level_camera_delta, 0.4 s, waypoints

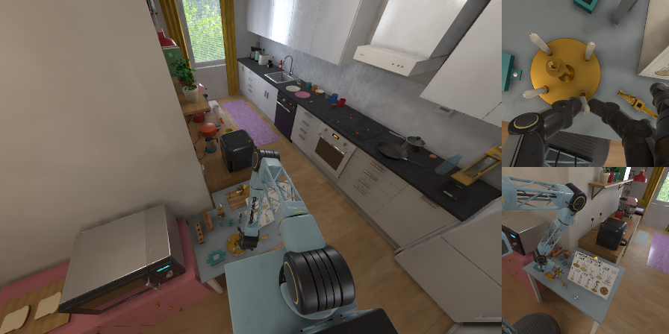R -43 1230 418, -13 95 28, 83 -5 56, 6, tips 0 -16 175, 30 98 176, 0 13 178, -30 95 176. Base. Camera 1337, 0 73 68, 100 0 0

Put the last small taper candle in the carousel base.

R495504506500500500494t500512495i500500500m500483492r500500500 B500500500
